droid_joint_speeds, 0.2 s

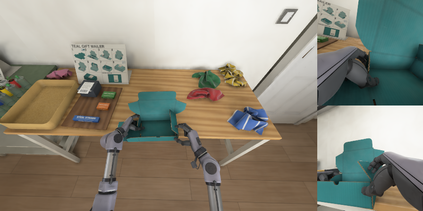R joints -4 -1 111 68 -33 -25, 538 -102 899, 52 74 -43, 74 -14 66, 53, tips 14 12 125, 24 81 125, 5 79 125, -11 40 61, -27 38 55. L joints 16 -2 87 44 -48 8, 630 106 838, 23 -77 -59, -97 -14 -20, 53, tips 20 -20 125, 24 -90 126, 5 -85 125, -12 -41 58, -27 -39 53. Torso joints 582. Base. Head 0 52. Camera 236 0 1529, 62 0 -79, 0 -100 0

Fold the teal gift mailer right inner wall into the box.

[0.00, 0.00, 0.00, 0.00, 0.00, 0.00, 0.60, 0.000, -0.011, 0.000, 0.000, 0.006, 0.000, 0.000, 0.008, 0.000, 0.000, 0.005, -0.004, 0.000, 0.000, 0.000, 0.00, 0.00, 0.00, 0.00, 0.00, 0.00, 0.62, -0.002, 0.001, -0.002, -0.001, 0.017, -0.007, 0.000, 0.025, 0.000, 0.000, 0.000, 0.000, 0.000, -0.001, -0.006, 0.000, 0.000, 0.000, 0.00, 0.00, 0.00]
